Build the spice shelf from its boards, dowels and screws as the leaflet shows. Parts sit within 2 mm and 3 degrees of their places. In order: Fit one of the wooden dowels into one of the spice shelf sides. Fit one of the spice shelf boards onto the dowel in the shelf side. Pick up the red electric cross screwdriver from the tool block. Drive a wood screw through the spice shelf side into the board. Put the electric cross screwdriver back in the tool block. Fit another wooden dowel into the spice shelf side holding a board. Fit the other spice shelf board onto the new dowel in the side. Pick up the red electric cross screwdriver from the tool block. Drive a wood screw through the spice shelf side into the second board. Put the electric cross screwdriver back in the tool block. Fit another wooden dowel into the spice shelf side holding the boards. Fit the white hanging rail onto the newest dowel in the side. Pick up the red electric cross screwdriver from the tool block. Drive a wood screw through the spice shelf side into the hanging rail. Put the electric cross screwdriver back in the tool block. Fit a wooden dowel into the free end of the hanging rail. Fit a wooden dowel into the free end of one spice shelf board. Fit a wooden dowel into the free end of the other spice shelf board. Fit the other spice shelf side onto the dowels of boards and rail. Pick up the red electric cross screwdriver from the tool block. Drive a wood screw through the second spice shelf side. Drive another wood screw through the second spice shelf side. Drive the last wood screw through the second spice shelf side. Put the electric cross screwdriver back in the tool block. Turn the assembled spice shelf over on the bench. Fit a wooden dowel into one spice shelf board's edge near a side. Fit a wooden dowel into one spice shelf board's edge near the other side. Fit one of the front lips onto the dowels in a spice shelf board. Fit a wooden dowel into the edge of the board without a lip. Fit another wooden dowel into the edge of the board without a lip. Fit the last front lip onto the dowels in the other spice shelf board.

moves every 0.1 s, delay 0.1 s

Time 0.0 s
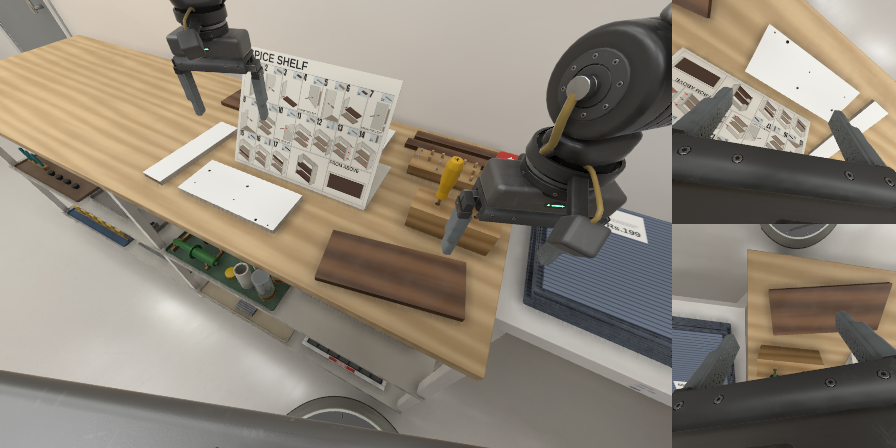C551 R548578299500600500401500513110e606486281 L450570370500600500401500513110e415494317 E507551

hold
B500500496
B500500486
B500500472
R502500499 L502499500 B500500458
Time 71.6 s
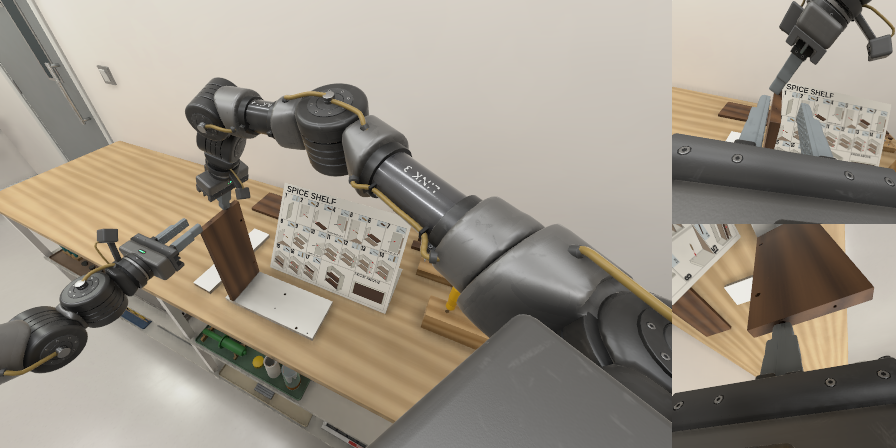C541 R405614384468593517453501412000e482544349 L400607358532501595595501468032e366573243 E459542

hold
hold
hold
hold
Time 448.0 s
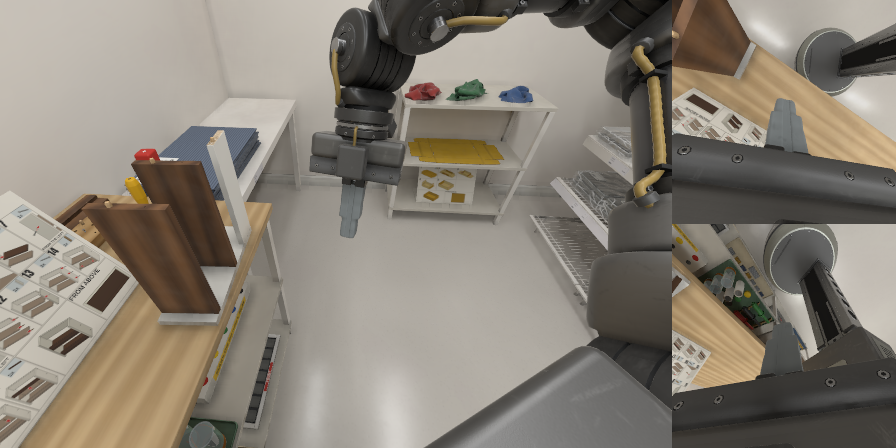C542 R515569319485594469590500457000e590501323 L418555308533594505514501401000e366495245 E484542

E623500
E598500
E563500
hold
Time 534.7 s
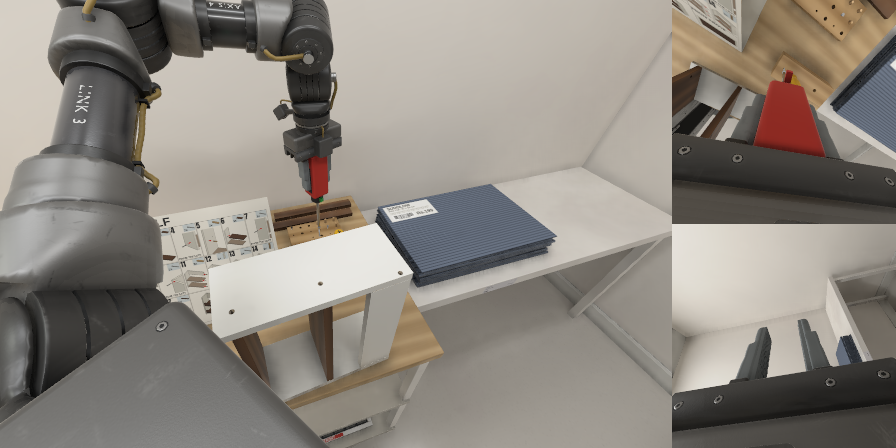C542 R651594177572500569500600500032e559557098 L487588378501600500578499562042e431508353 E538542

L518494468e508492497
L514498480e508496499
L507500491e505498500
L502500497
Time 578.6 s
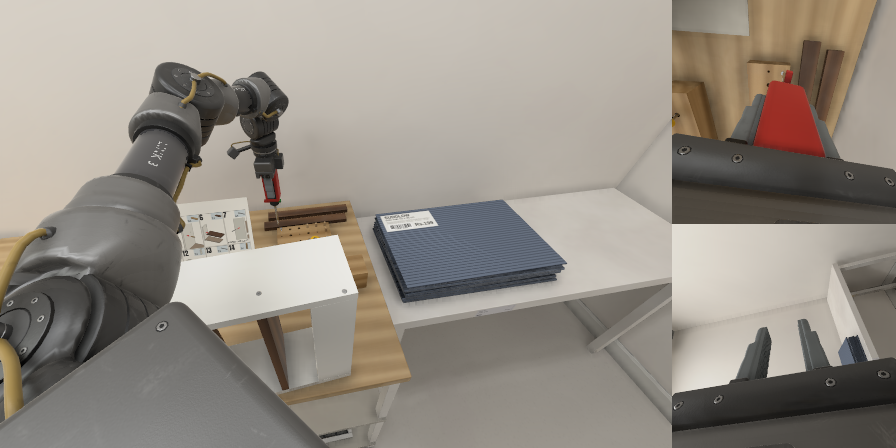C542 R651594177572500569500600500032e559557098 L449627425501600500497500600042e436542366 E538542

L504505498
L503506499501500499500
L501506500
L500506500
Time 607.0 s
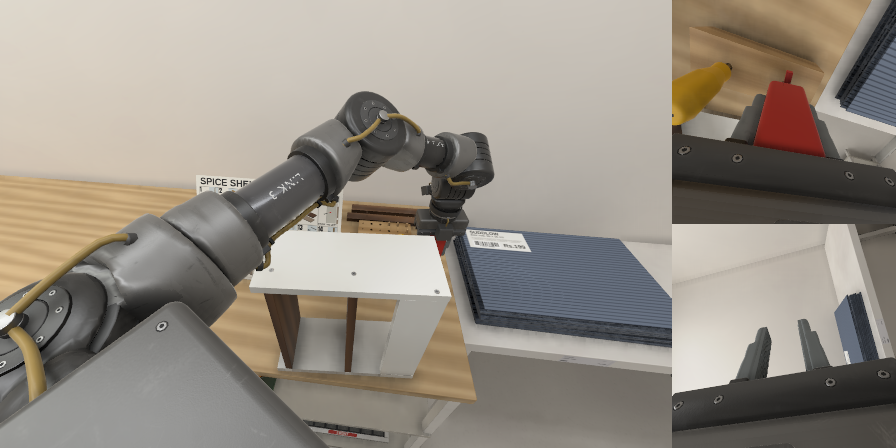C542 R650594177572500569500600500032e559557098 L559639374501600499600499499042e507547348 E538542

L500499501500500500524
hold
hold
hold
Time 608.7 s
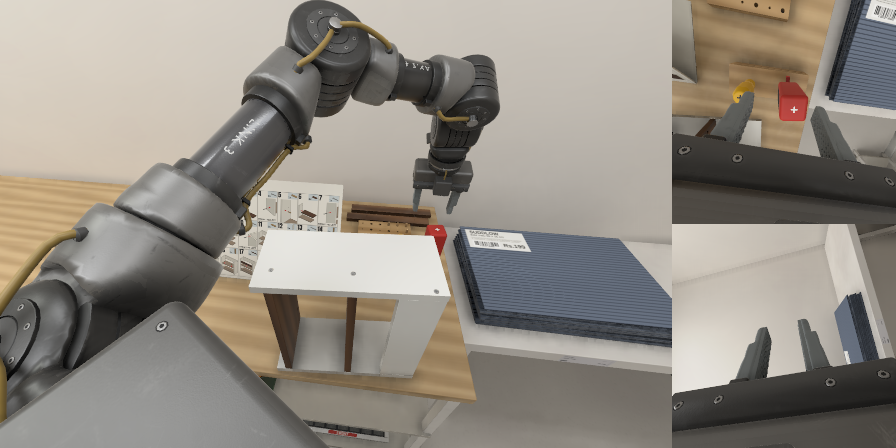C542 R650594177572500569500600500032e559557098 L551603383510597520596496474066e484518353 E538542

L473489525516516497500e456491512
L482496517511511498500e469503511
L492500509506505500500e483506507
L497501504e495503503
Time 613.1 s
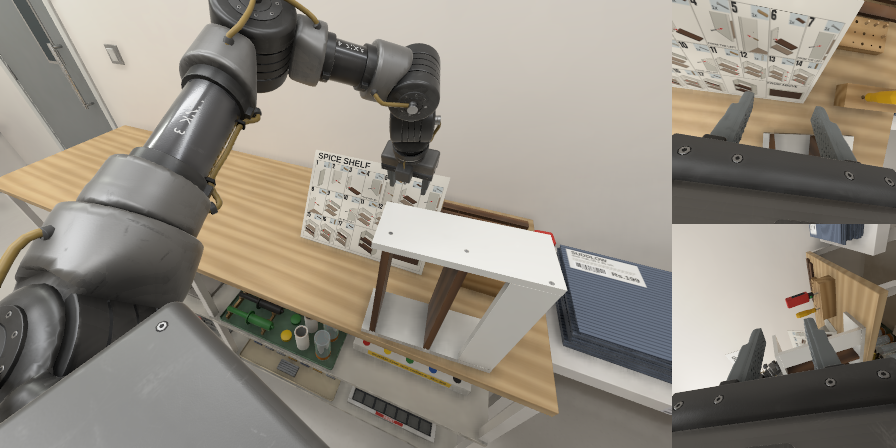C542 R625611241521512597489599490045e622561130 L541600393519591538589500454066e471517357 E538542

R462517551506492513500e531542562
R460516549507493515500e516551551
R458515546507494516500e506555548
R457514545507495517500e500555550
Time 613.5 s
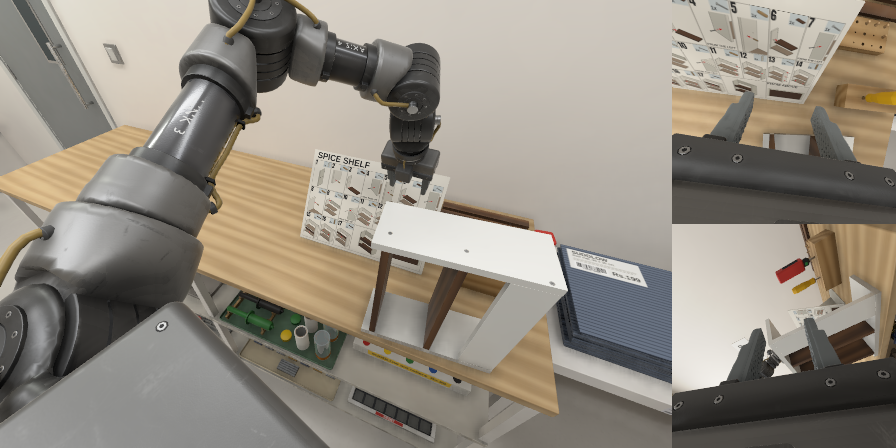C542 R610618261508506600473596496045e637575156 L541600393519591538589500454066e471517356 E538542

R457514546507496518500e494555555
R457512546507498519500e488555557
R458511544506499520500e481553556
R459510542506501522500e474551553
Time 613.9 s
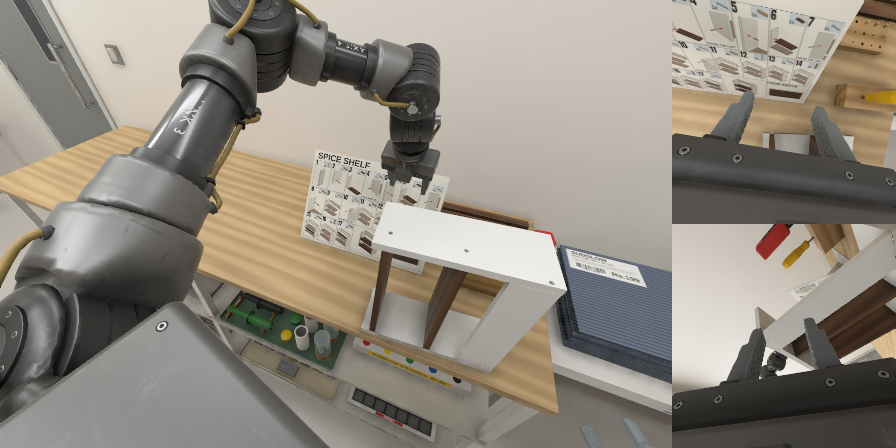C542 R593624280502496600449586504045e635598178 L541600393519591538589501454066e471517357 E538542

R457509542506502524500e463554546
R457509542505504526500e452556540
R458509542504506527500e442557533
R459509541503507529500e434552532
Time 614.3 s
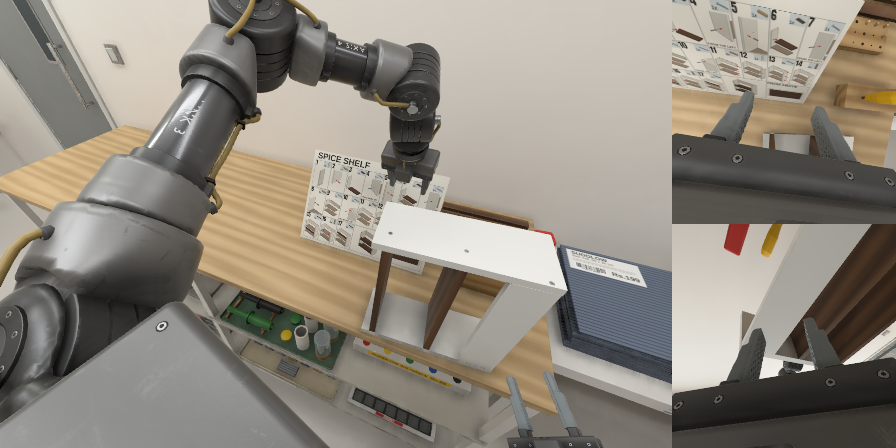C542 R574628300508489599421560513045e615626200 L541600393519591538589500454066e471517357 E538542

R461509540503508529500e428547528
R463509539502509530500e421541524
R466510537500510531500e419532524
R472509530499509527500
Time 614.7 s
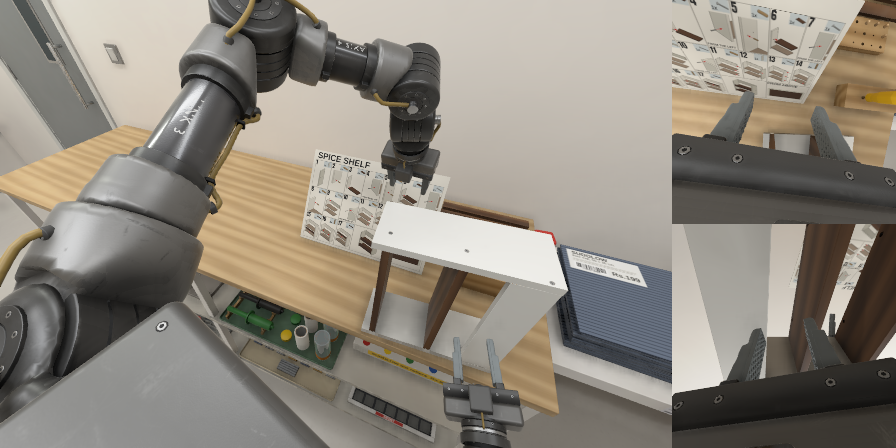C542 R560631314522490597407528524045e592639209 L541600393519591538589500454066e471517357 E538542

R481507521498507519500
R490504512498504510500
R497501504499502504500
R500501500
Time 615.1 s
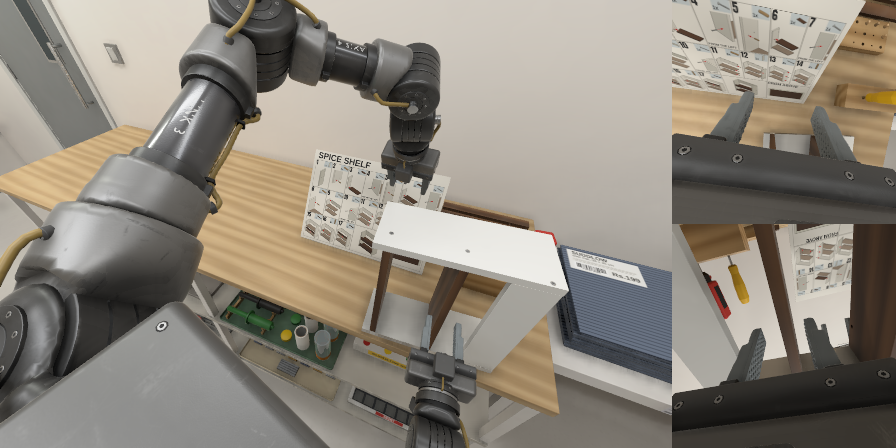C542 R552634324533500594406501533045e571645217 L541600393519591538589500454066e471517357 E538542

hold
hold
R501499505
R503498510
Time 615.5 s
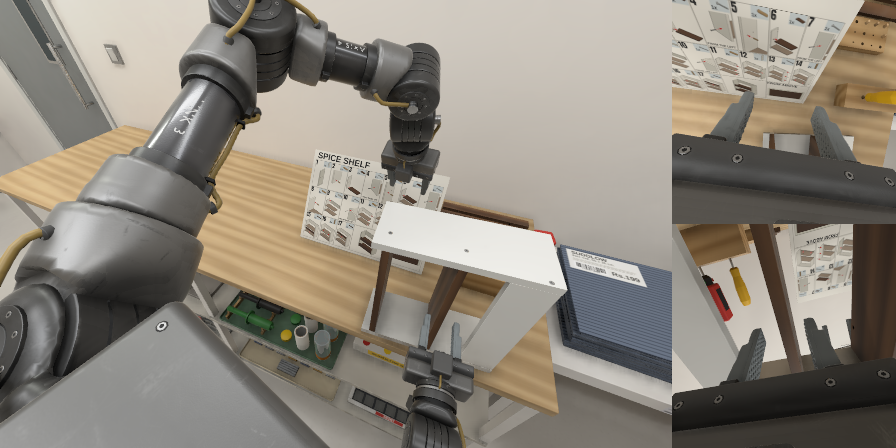C542 R552634324534500594406500534045e570645217 L541600393519591538589500454066e471517357 E538542

R507498519
R509499525
R511499529e508491522
R510500529
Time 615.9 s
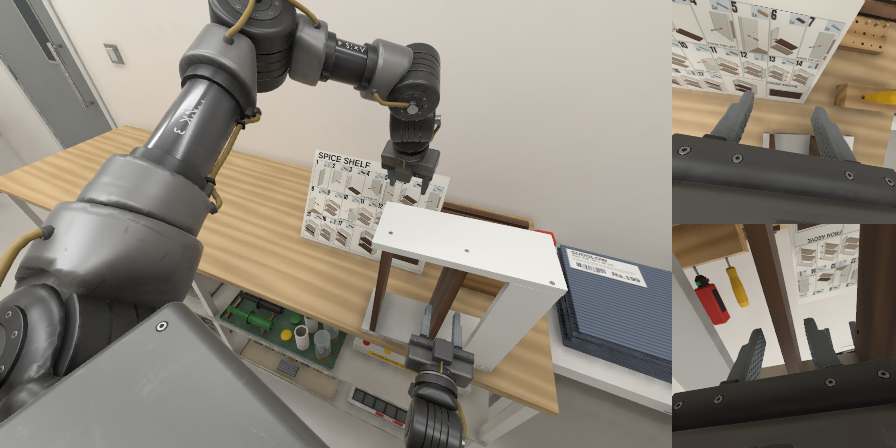C542 R554634332534500594406500534045e572642224 L541600393519591538589500454066e471517357 E538542

R510500527
R509500524
R506499518
R503500512500499500500
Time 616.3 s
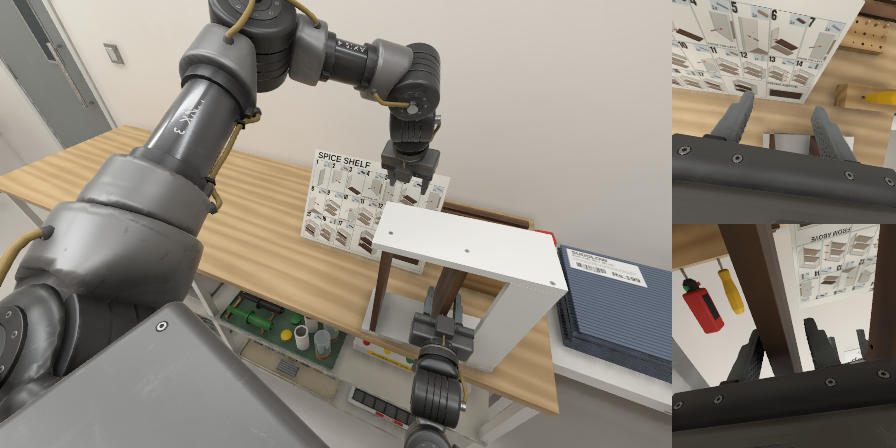C542 R558633343534500594406500534045e573639230 L541600393519591538589500454066e471517357 E538542

R502500505
hold
hold
R500500500500500500460
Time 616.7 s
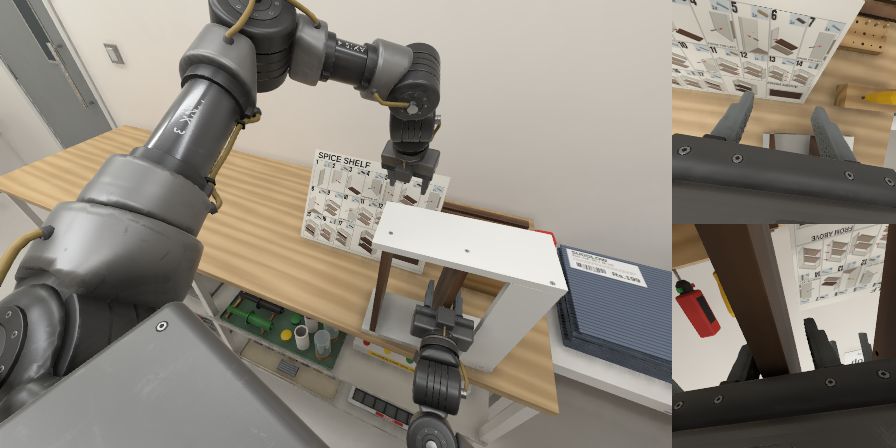C542 R559634345533500594406500533045e574639231 L541600393519591538589500454066e471517357 E538542

R500500500500500500460
R500499500500500500460
R500499500500500500471
hold
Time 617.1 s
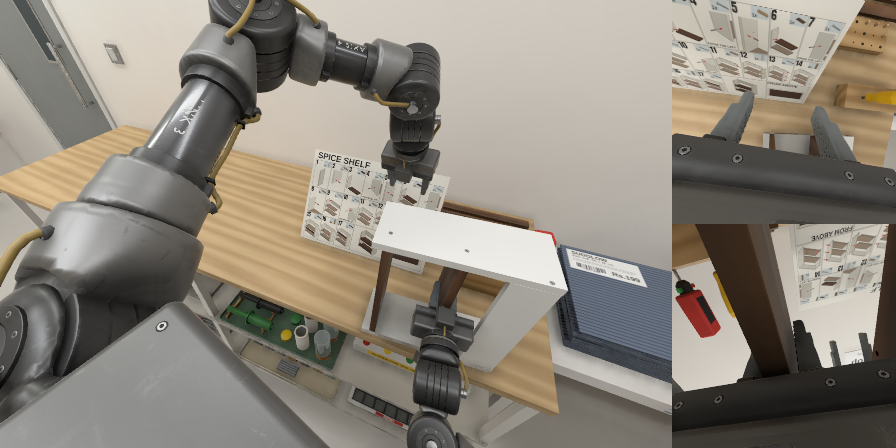C542 R559633345533500594406500533015e573639231 L541600393519591538589500454066e471517357 E538542

hold
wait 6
R500497500 L504500505
R500493500 L510500512
R501486500 L516500520
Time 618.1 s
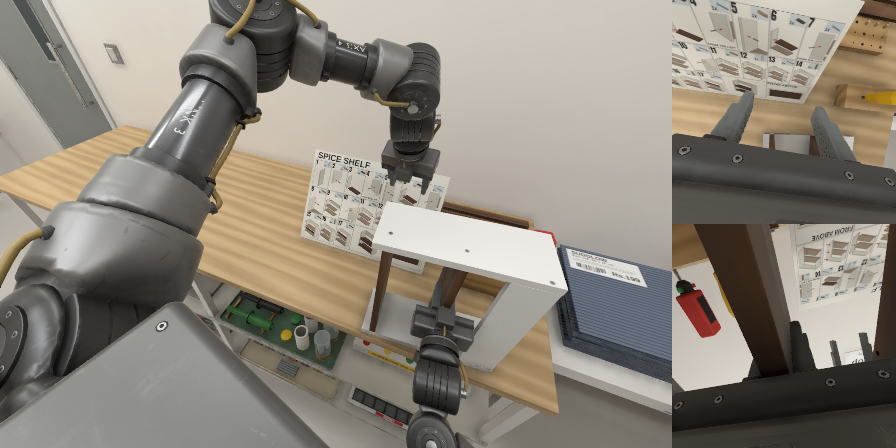C542 R559633345533500594406500533015e573639231 L542599394519591538589500454066e471517357 E538542

R501477497e506496505 L519499524
R504468487e510497500 L517498521
R506462474e512500491 L513498515
R511461461e515503481 L506498506
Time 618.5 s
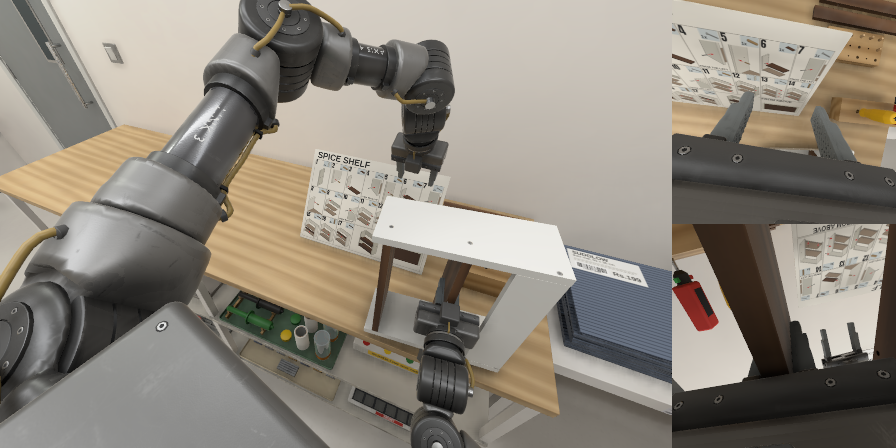C542 R559628343533502594406502533015e575638231 L549600402519591537589500454066e479520354 E538542

R513464453e514505475
R514470452e506510468
R512473457e497512467
R510477467
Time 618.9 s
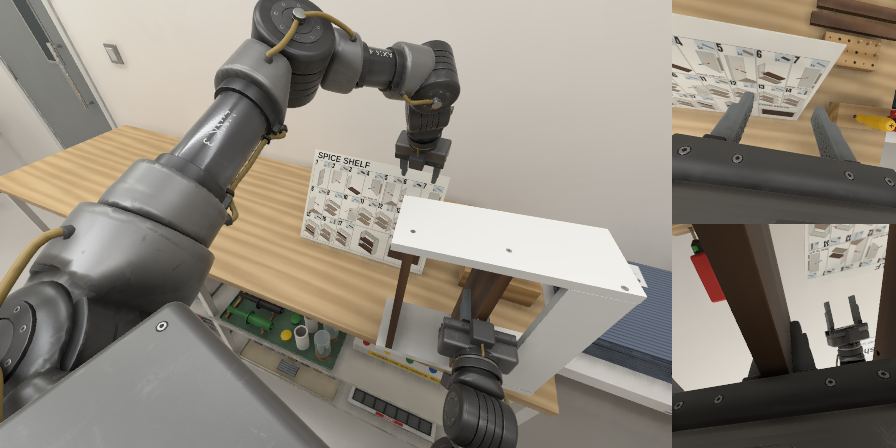C542 R565614324532502595405502532015e580642218 L550600405519591538589500454066e482521355 E538542

R507482477
R503489488
hold
R499496499
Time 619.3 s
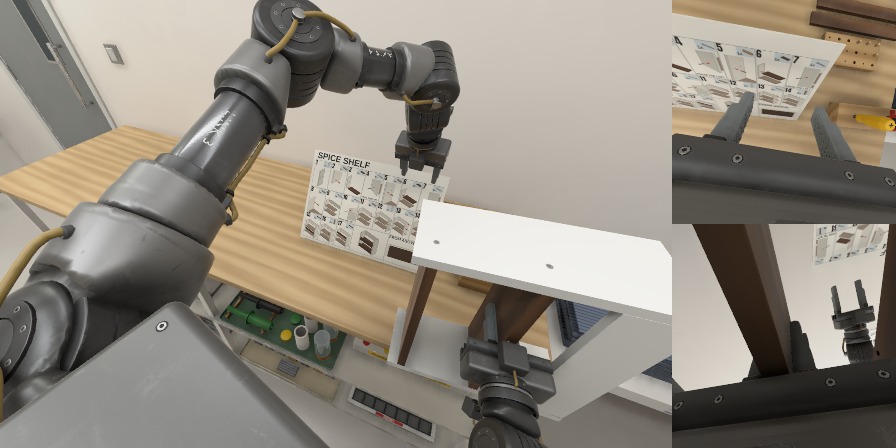C542 R568610316533501594406501533015e580643214 L550600405519591538589500454066e482521355 E538542

hold
hold
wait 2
R498495497 L498498498
hold
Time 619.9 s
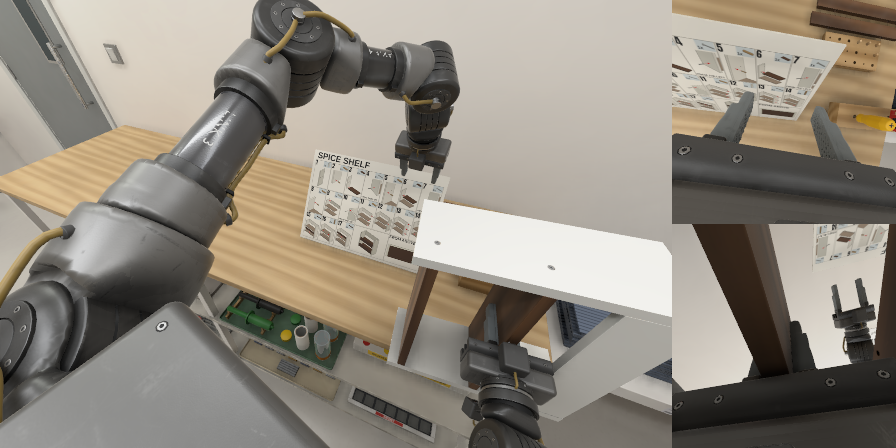C542 R568610316533501594406501533015e580643213 L550600404519591538589500454066e482521355 E538542

hold
L499498498
hold
hold
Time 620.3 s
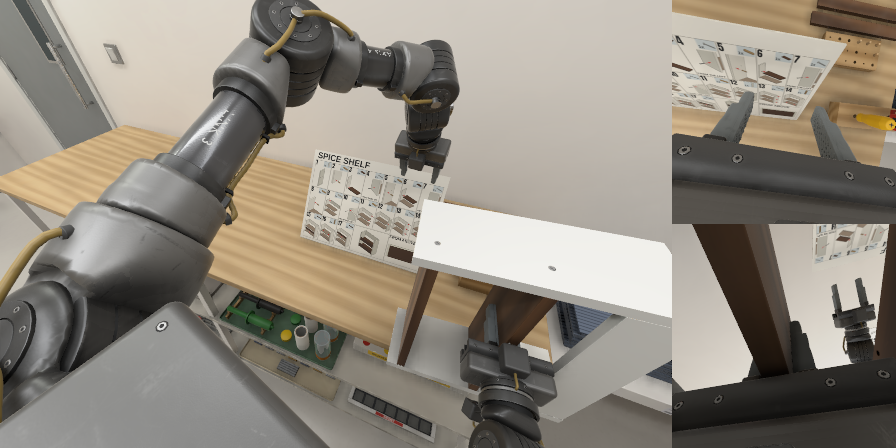C542 R568610315533501594406501533015e579643213 L550599404519591538589500454066e481521355 E538542

hold
B501500502
B501500505
B502500509
B503500511
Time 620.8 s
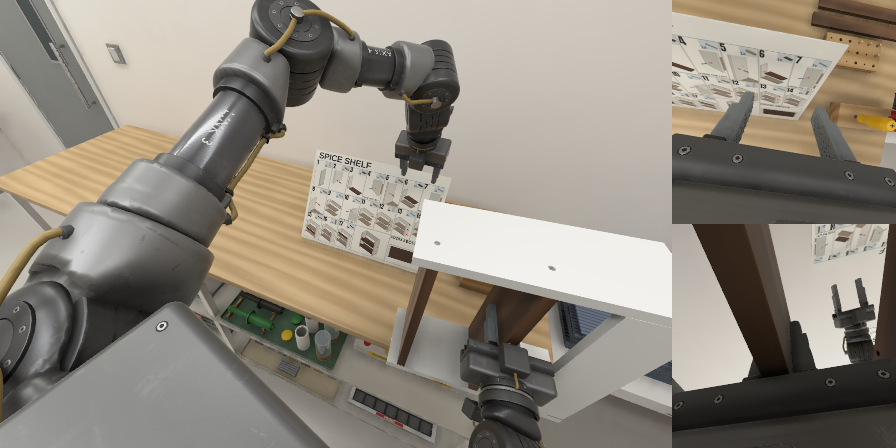C542 R568610316533501594406501533015e579643213 L550599404519591538589501454066e482521355 E538542

B504500514
B504500516
B504500517
B505500517
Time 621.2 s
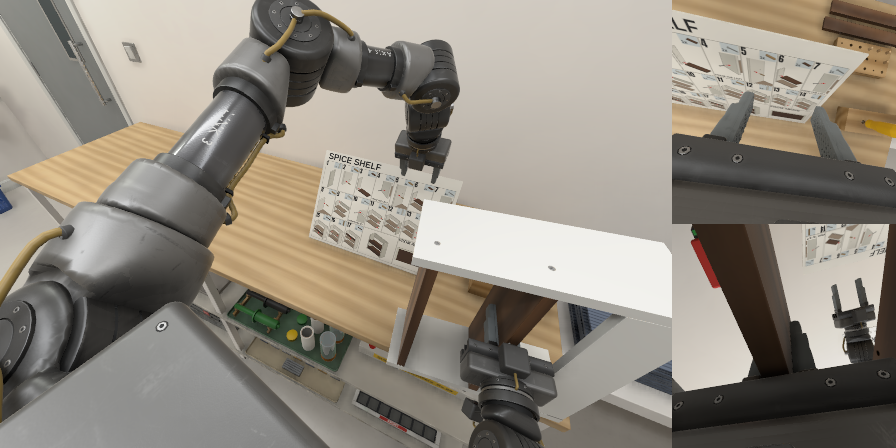C542 R568610315533501594406501533015e579643212 L550600404519591538589500454066e482521354 E538542

R498496499502500501500 B505500517
R499497499 B505500517
B504500516
R499496498500500501500 B504500514
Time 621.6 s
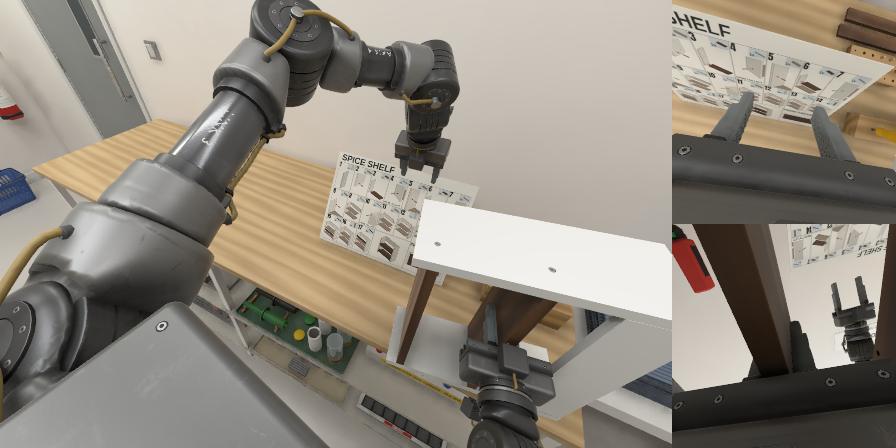C542 R568610316533500594406501533015e579643212 L550600404519591538589500454066e482521355 E538542

R499495498 B504500513
B503500511
B502500509
B502500505
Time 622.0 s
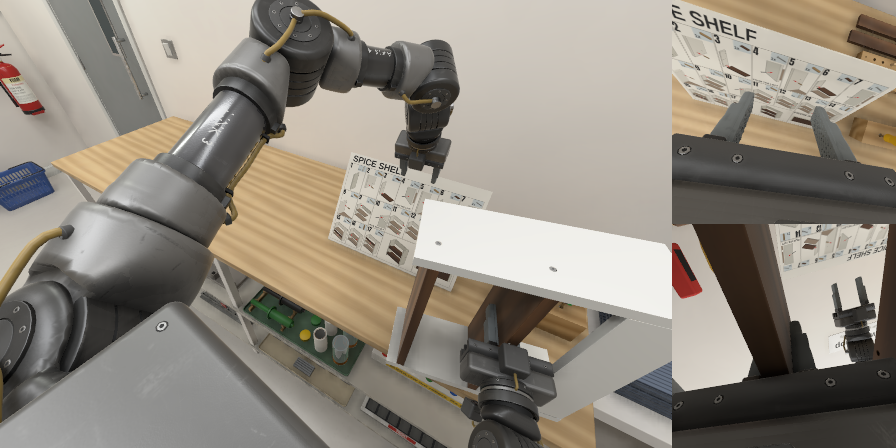C542 R568610315533500594406500533015e579643212 L550600404519591538589500454066e482521355 E538542

hold
B501500500
B500500500
B500500501
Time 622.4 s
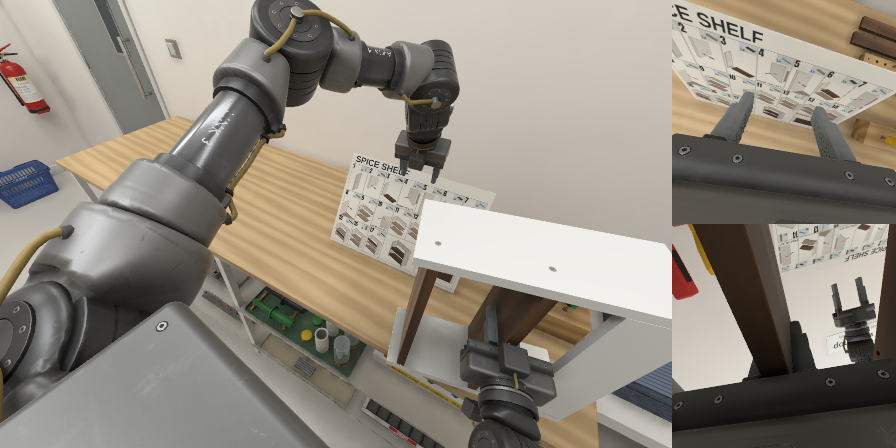C542 R568610316533500594406500533015e579643213 L550600404519591538589500454066e481521355 E538542

hold
B501500502
B501500503
B501500504
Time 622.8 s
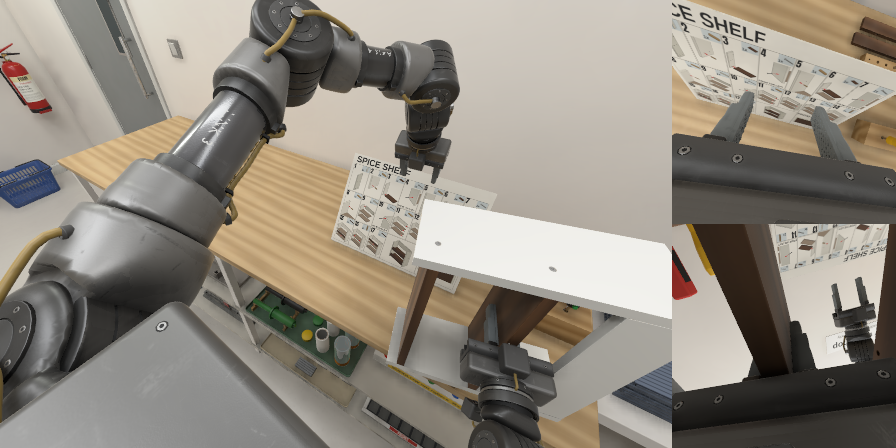C542 R568610315533500594406501533015e580643213 L550599404519591538589500454066e481521355 E538542

B501500504
B502500505
B502500506
B501500506
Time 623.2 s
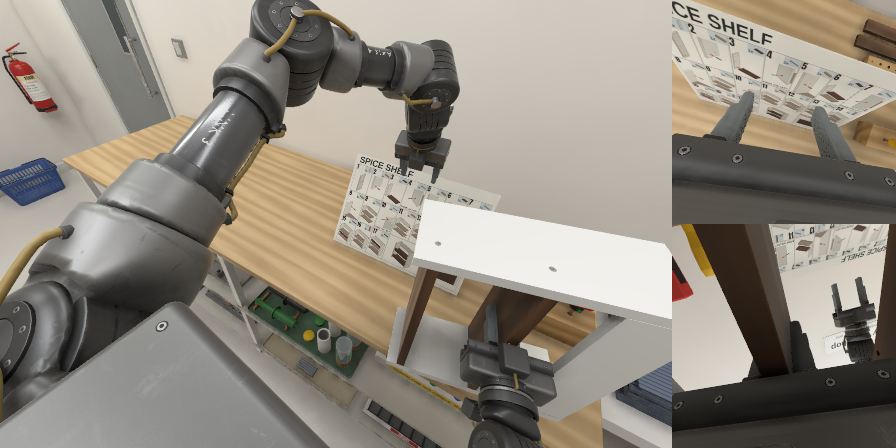C542 R568610316533500594406501533015e579643213 L550599404519591538589500454066e482521355 E538542

B501500506
B502500506
B502500507
B502500508
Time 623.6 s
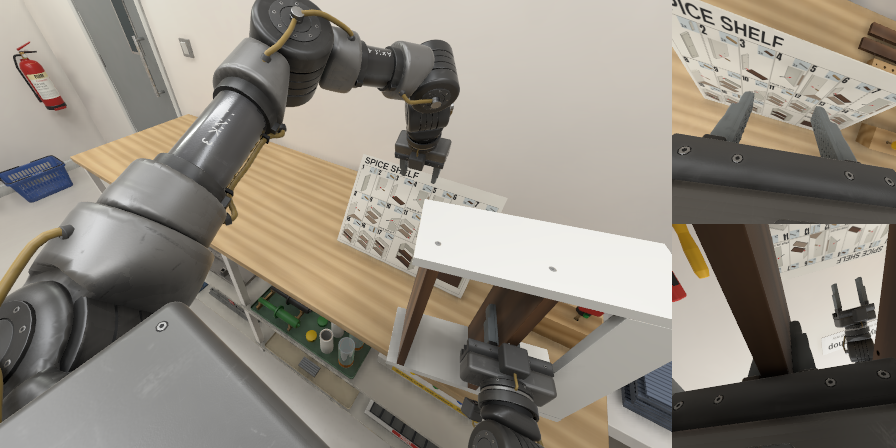C542 R568610316533500594406501533015e580643213 L550599404519591538589500454066e481521355 E538542

B502500508
B503500508
B503500508
B502500509
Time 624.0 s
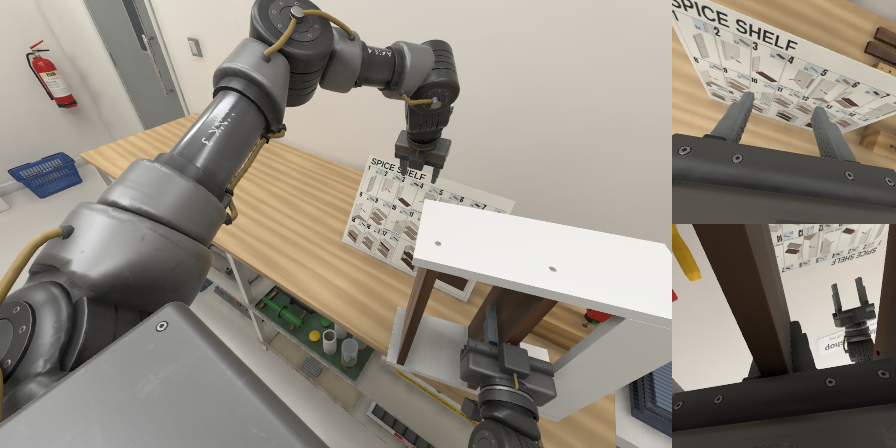C542 R568610316533500594406501533015e579643213 L550599404519591538589500454066e482521355 E538542

B502500509
B503500508
B503500509
B502500509
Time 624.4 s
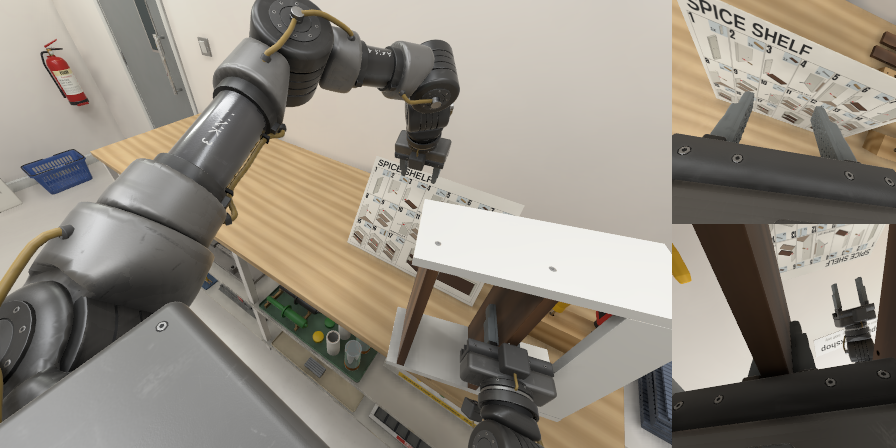C542 R568610316533500594406501533015e580643213 L550599404519591538589500454066e482521355 E538542

B502500509
B503500509
B503500509
B502500509
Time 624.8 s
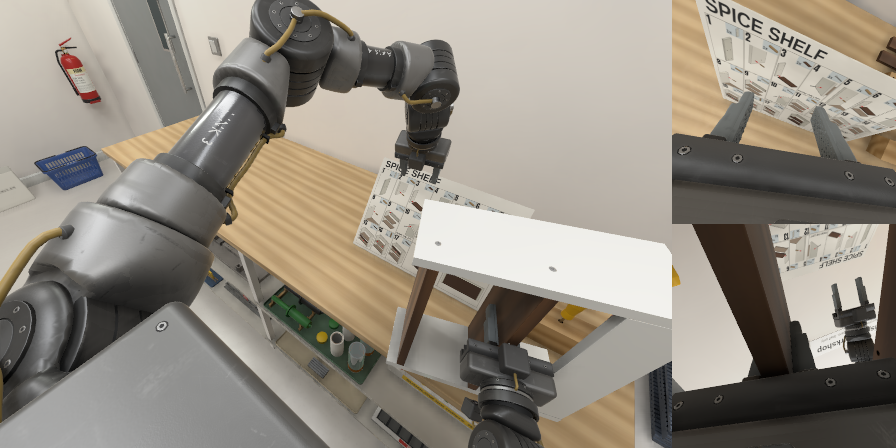C542 R568610316533500594406501533015e580643213 L550599404519591538589500454066e481521355 E538542

B502500509
B503500508
B503500508
B502500508
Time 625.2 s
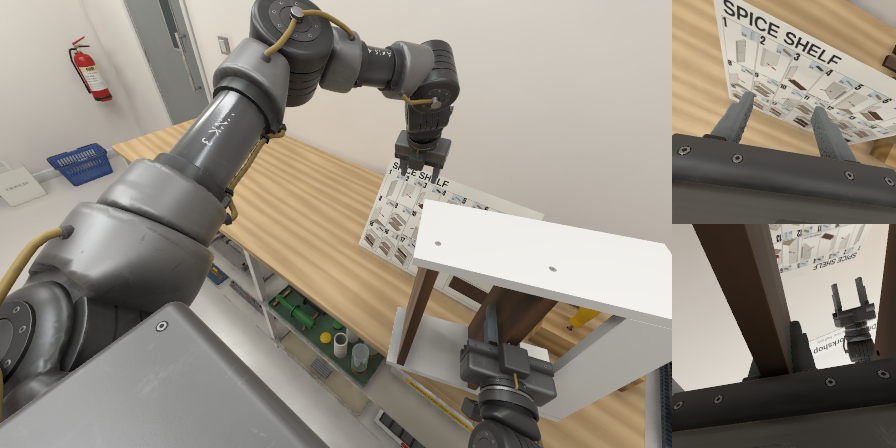C542 R568610316533500594406501533015e580643213 L550599404519591538589500454066e482521355 E538542

B502500508
B502500507
B502500507
B502500507
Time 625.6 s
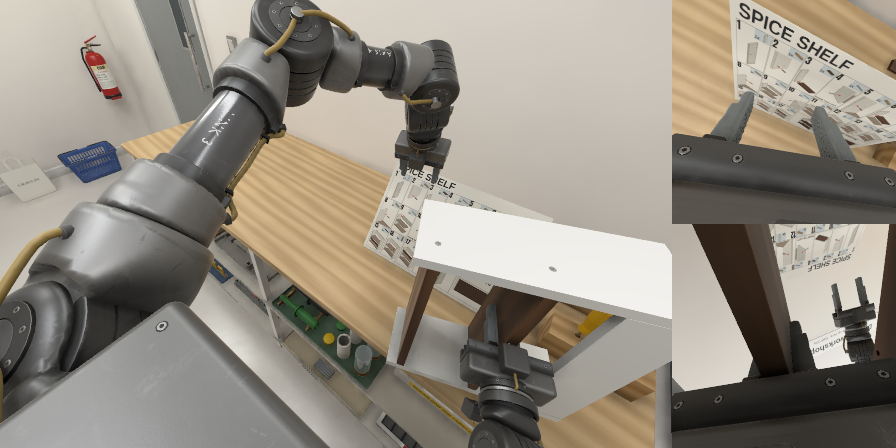C542 R568610315533500594406501533015e579643213 L550600404519591538589500454066e482521355 E538542

B502500506
B502500505
B501500505
B501500505
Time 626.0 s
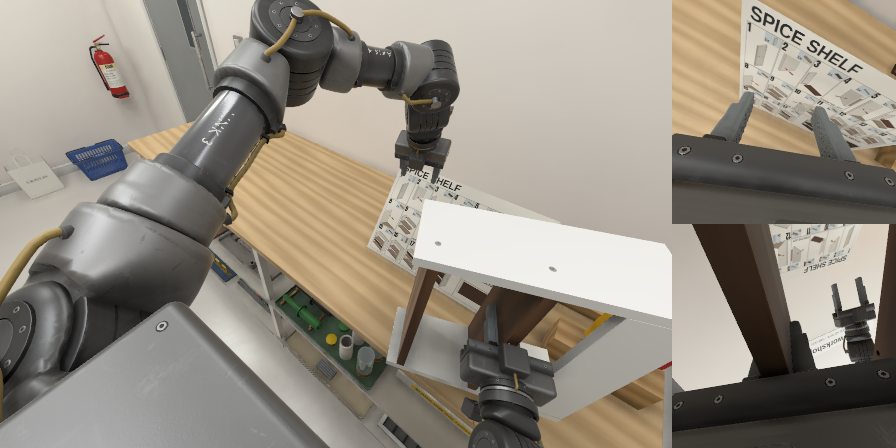C542 R568610315533500594406500533015e579643213 L550600404519591538589500454066e481521355 E538542

B501500504
B501500504
hold
B501500502
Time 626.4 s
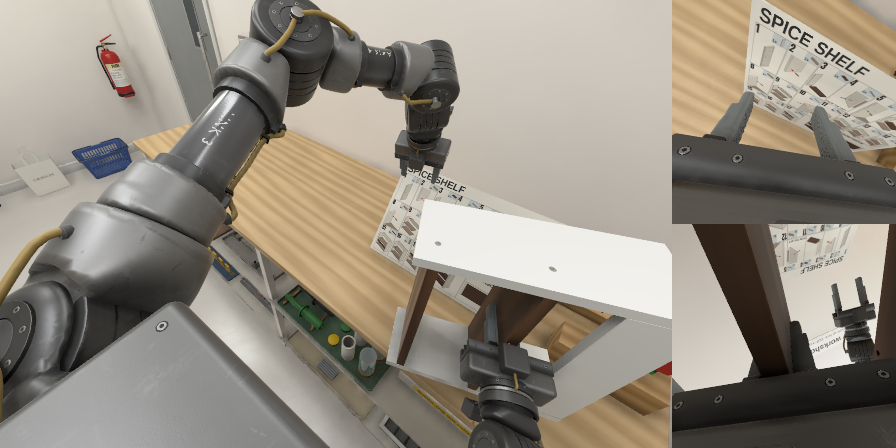C542 R568610315533500594406501533015e580643213 L550600404519591538589500454066e481521355 E538542

B501500502
hold
hold
B500500501
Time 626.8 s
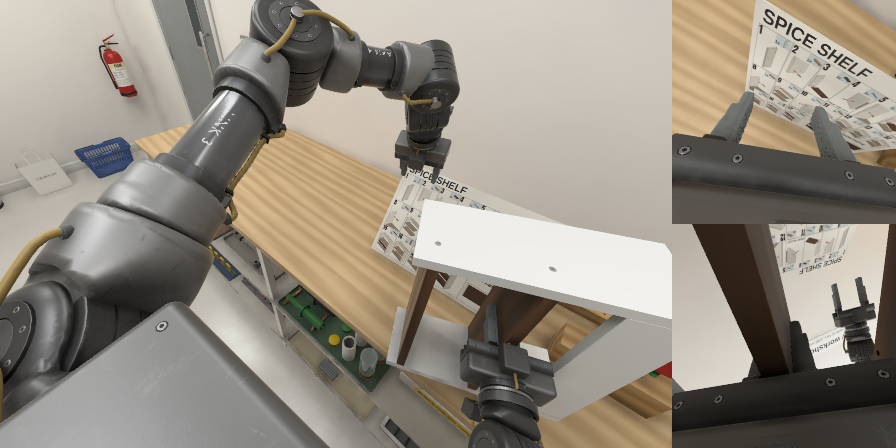C542 R568610315533500594406500533015e579643213 L550600404519591538589500454066e481521355 E538542

B501500503
B502500505
B502500508
B503500511
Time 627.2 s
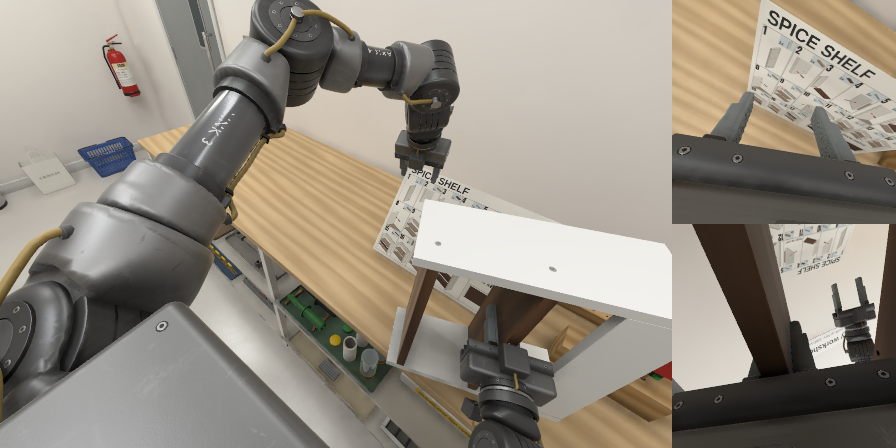C542 R568610315533500594406500533015e579643213 L550600404519591538589501454066e481521355 E538542

B504500513
B504500515
B504500516
B505500517
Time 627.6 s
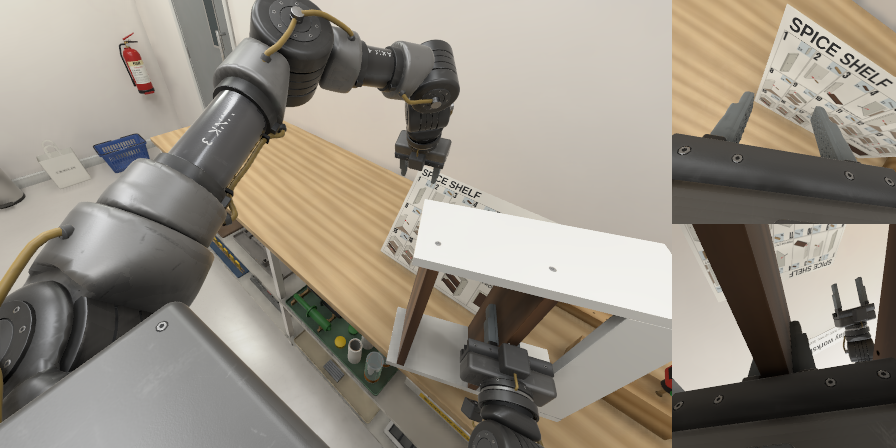C542 R568610315533500594406501533015e579643213 L550600404519591538589500454066e481521355 E538542

B505500517
B504500517
B504500515
B504500514
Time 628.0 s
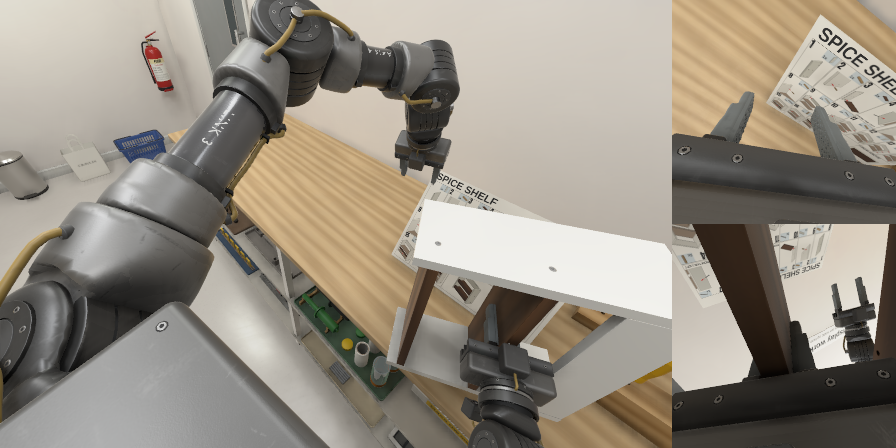C542 R568610315533500594406501533015e580643213 L550600404519591538589500454066e481521355 E538542

B504500512
B503500510
B502500507
B501500505
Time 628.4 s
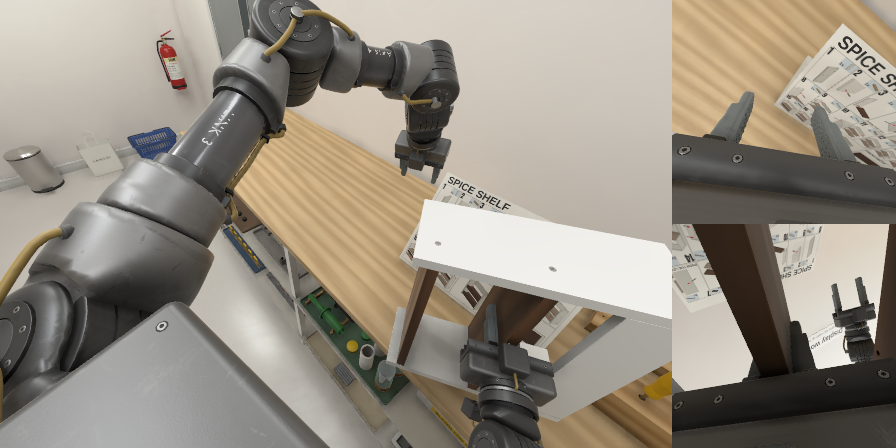C542 R568610315533500594406500533015e579643213 L550600404519591538589500454066e481521355 E538542

hold
hold
B500500500
B501500501
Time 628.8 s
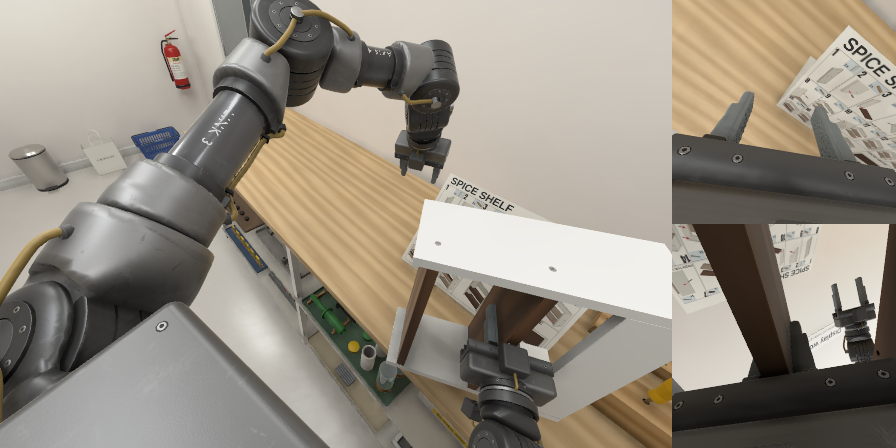C542 R568610316533500594406501533015e580643213 L550599404519591538589500454066e481521355 E538542

B501500502
B501500503
B501500503
B501500504
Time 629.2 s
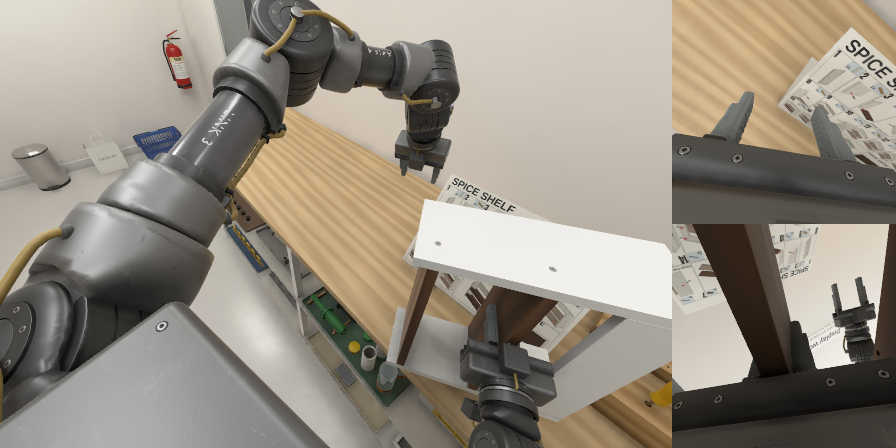C542 R568610315533500594406500533015e579643213 L550600404519591538589500454066e481521355 E538542

B501500504
B501500505
B502500506
B502500506
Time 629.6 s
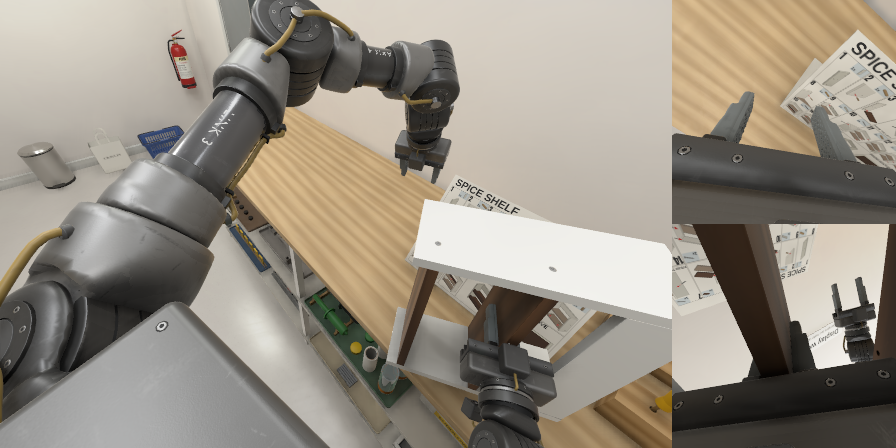C542 R568610316533500594406500533015e579643213 L550599404519591538589500454066e481521355 E538542

B502500506
B502500507
B502500508
B502500508
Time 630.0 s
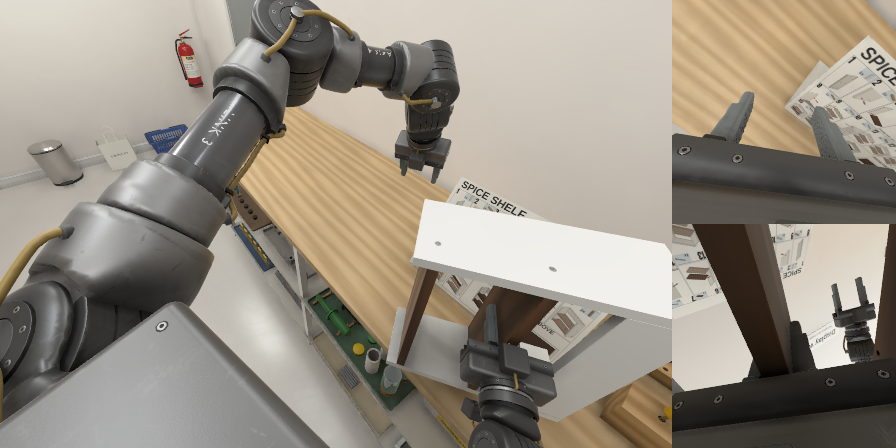C542 R568610316533500594406500533015e579643213 L550600404519591538589500454066e481521355 E538542

B502500507
B502500508
B502500508
B502500509
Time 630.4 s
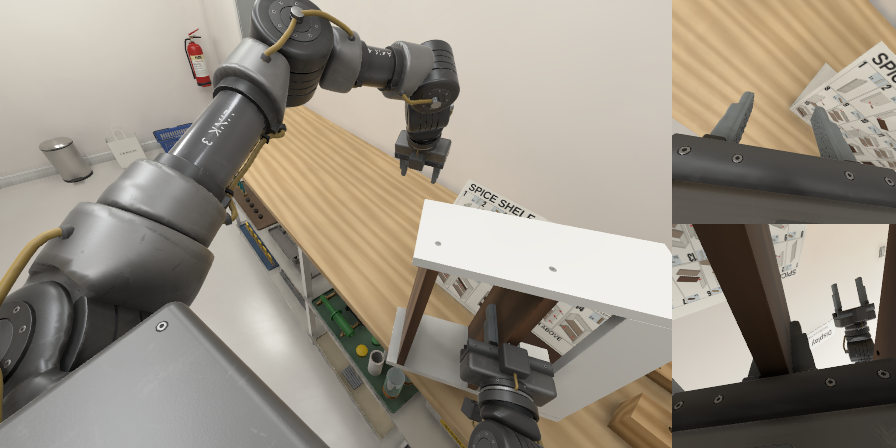C542 R568610315533500594406501533015e579643213 L550600404519591538589500454066e482521355 E538542

B503500509
B503500509
B502500509
B502500509
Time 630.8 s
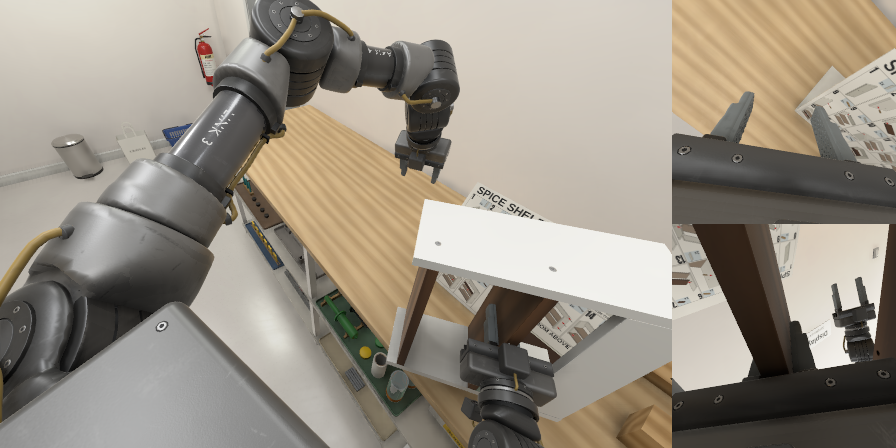C542 R568610315533500594406501533015e579643212 L550600404519591538589500454066e482521355 E538542

B503500509
B503500509
B502500509
B502500508
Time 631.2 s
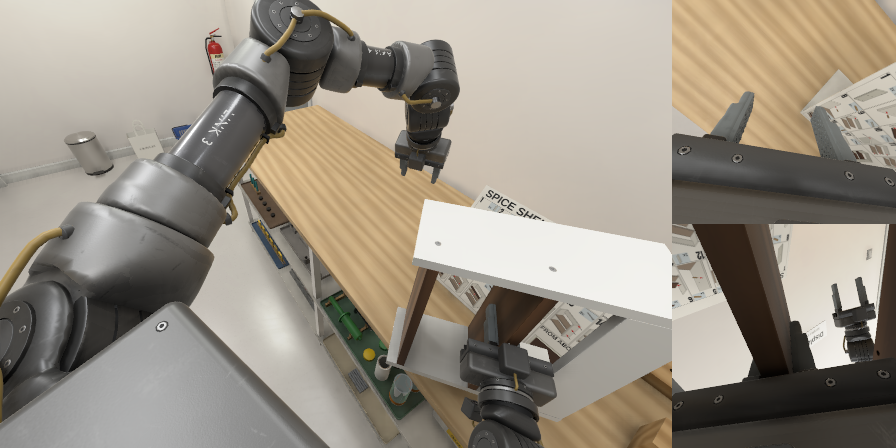C542 R568610315533500594406500533015e579643213 L550600404519591538589500454066e481521355 E538542

B503500508
B503500508
B502500509
B502500508
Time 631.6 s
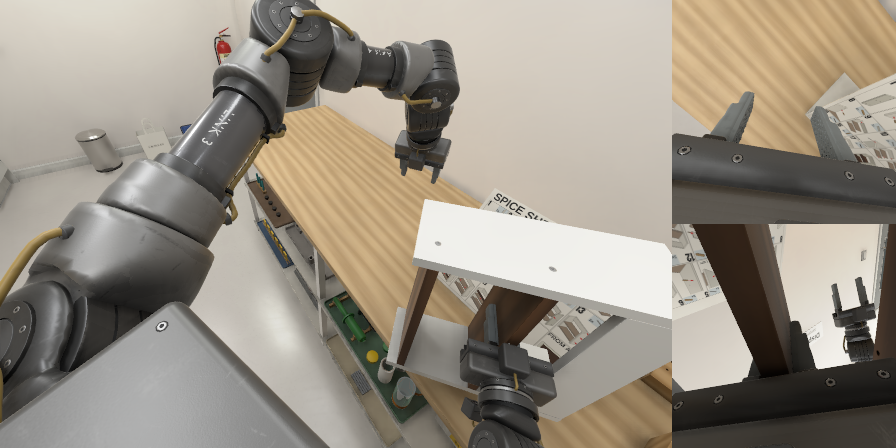C542 R568610316533500594406501533015e579643213 L550600404519591538589500454066e482521355 E538542

B502500507
B502500507
B502500507
B502500507
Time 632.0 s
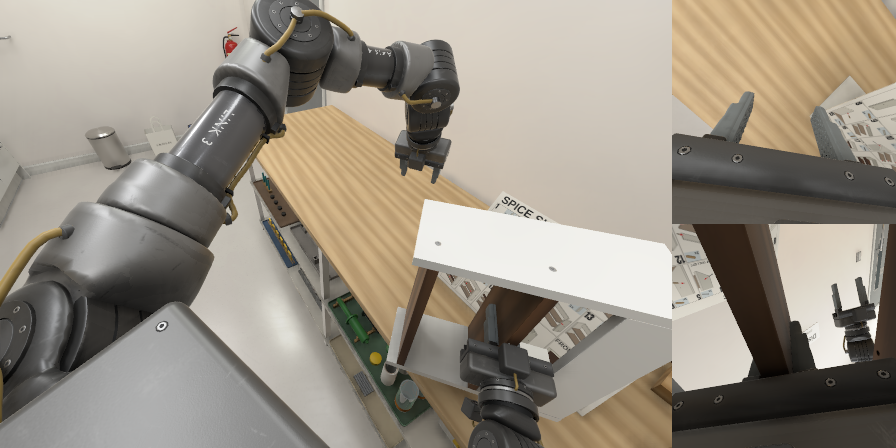C542 R568610316533500594406501533015e579643213 L550600404519591538589500454066e482521355 E538542

B502500506
B501500505
B501500505
B501500505
